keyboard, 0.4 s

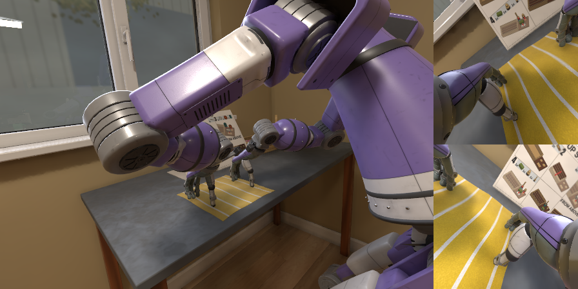R 74 314 764, -1 100 1, -65 -1 76, 76, tips 15 1 124, 21 92 126, 4 92 125, -13 93 122. L -69 314 642, 0 100 1, 65 1 -76, 76, tips 15 -1 125, 21 -92 126, 4 -92 126, -12 -93 121. Base. Camera 329, -2 21 98, 100 8 0

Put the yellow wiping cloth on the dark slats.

R> x1 L> f1 x20 thumb 1 -13 0 index 0 9 0 middle 0 5 -1 ring 0 7 -1
